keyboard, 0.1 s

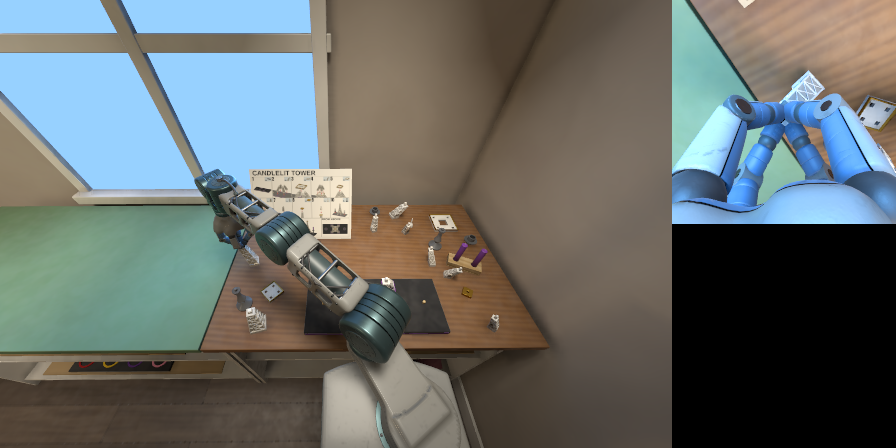R -350 627 528, -3 100 3, 29 4 -96, 2, tips 0 -10 156, 11 0 157, 0 11 157, -9 0 157. Base. Head 0 45. Camera 755, 0 71 71, 100 0 0

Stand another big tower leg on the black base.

> d11 r5 s3 e5 x2
